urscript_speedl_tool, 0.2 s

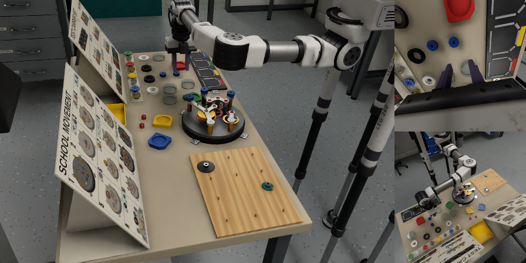R -35 643 1239, 1 100 0, 96 -1 30, 37. Base. Camera 702, 3 61 79, 100 -4 0

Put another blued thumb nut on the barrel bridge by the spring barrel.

speedl(in_tool([0.146, -0.003, 0.052, -0.02, -0.03, -1.31]), a=5)
rq_move(168)
set_base([0.000, 0.000, 0.00])
